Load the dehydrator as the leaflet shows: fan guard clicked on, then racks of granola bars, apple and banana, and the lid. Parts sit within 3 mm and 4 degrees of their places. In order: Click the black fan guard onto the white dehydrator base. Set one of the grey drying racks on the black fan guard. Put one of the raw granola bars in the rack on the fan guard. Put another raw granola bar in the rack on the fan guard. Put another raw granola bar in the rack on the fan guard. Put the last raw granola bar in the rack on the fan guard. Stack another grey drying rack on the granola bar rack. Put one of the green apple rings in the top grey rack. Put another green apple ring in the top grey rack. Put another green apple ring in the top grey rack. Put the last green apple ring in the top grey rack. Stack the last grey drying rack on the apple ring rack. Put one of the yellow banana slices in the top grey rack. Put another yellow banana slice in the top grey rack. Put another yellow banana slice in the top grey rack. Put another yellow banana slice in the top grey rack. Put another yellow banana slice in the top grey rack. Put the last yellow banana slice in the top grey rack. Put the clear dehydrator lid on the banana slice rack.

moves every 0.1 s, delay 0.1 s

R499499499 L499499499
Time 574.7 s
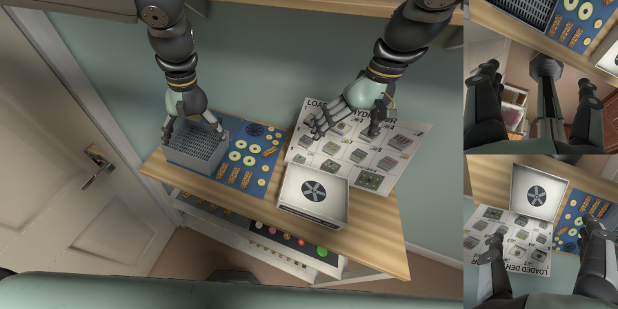C551 R575583335500600499400500505126t500425645i523574647m500574647r477574647e615500273 L474588335499600499600501495126t500576645i523426647m500426647r477426647e412497297 E503551

B500500498
B500501493
B499502485
B498502477
B498503470
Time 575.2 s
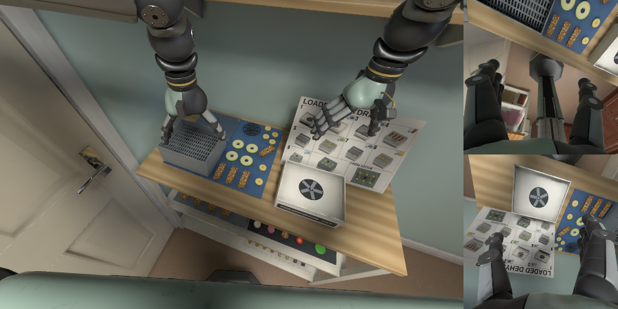C551 R575583335500600499400500505126t500425645i523574647m500574647r477574647e614499274 L474588335499600499600501495126t500576645i523426647m500426647r477426647e412497296 E503551

B498504464
B497505457
B497505451
B497506444
B496507440
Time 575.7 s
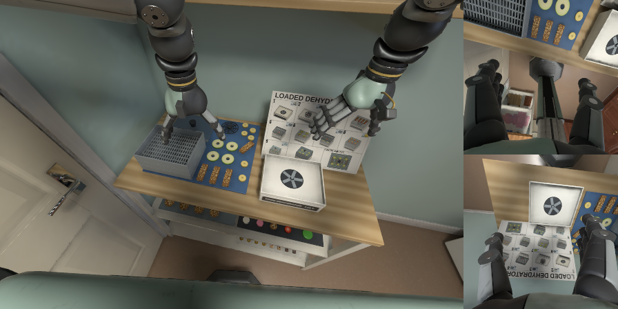C551 R575583335500600499400500505126t500425645i523574647m500574647r477574647e614499276 L474588335499600499600501495126t500576645i523426647m500426647r477426647e411497295 E503551

B496507435
B496507430
R500499498 B496508427
B495509424
B495509420
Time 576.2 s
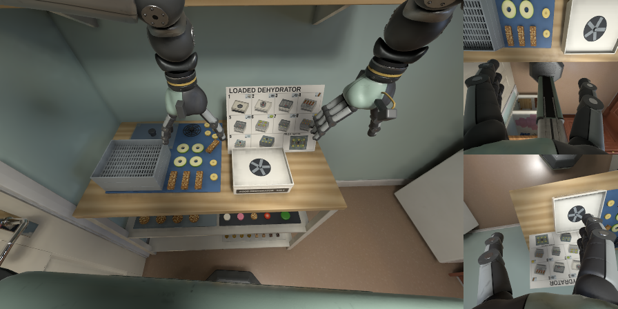C551 R575583335500600499400500505126t500425645i523574647m500574647r477574647e615499273 L474588335499600499600501495126t500576645i523426647m500426647r477426647e412497297 E503551

B495509419
B495509418
B495509416
B495509417
B495509420
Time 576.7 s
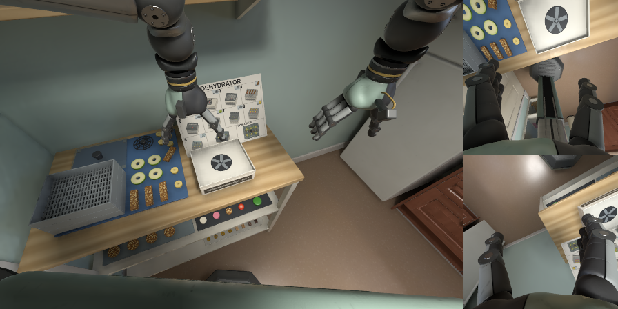C551 R575583335500600499400500505126t500425645i523574647m500574647r477574647e613500277 L474588335499600499600501495126t500576645i523426647m500426647r477426647e410497294 E503551

B496509422
B496508424
B496508425
B496508430
B496507433
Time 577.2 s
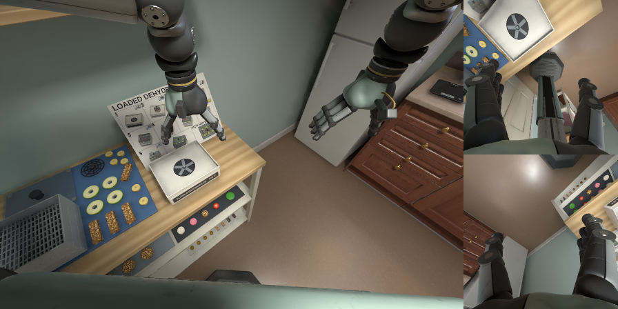C551 R575583335500600499400500505126t500425645i523574647m500574647r477574647e614500277 L474588335499600499600501495126t500576645i523426647m500426647r477426647e411497295 E503551

B496506439
B496506444
B497506450
B497505455
L499500499 B498504463
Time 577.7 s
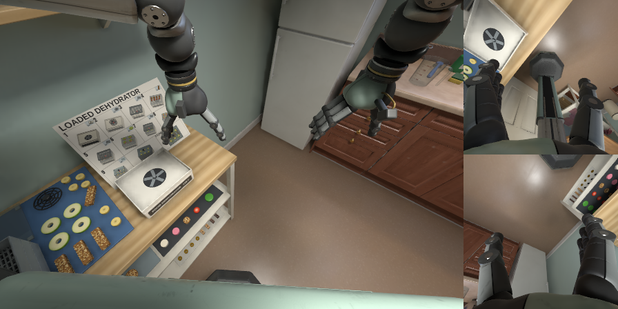C551 R575583335500600499400500505126t500425645i523574647m500574647r477574647e614500276 L474588335499600499600501495126t500576645i523426647m500426647r477426647e411497296 E503551

B498503469
B498502476
B499502483
B500501491
hold
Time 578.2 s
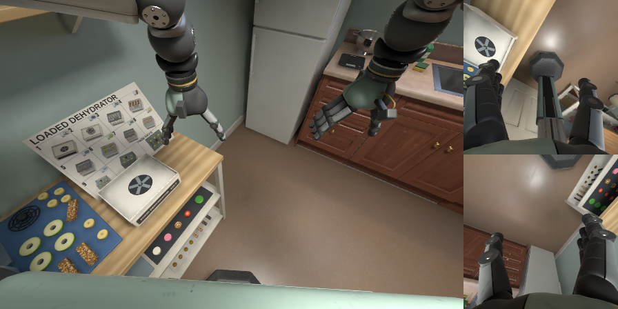C551 R575583335500600499400500505126t500425645i523574647m500574647r477574647e614500274 L474588335499600499600501495126t500576645i523426647m500426647r477426647e412497297 E503551

hold
hold
hold
hold
R499498498 L499498499
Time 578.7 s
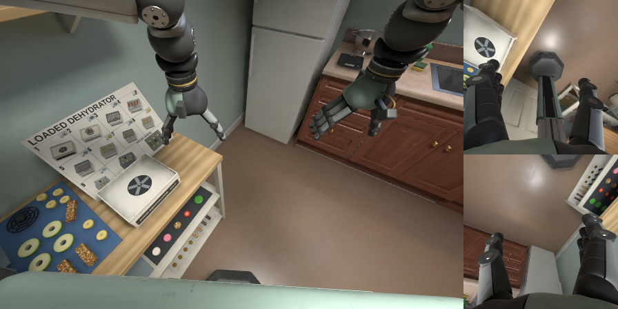C551 R575583335500600499400500505126t500425645i523574647m500574647r477574647e615499273 L475588335499600499600501495126t500576645i523426647m500426647r477426647e412497297 E503551

R499493499e498494502 L499493499e501494501
R499485499e499486503 L499486499e502487502
R499478499e499480502 L500479498e502480502
R500475498e498477501 L500475498e502478500
R500473498e497477501 L499473498e502477499
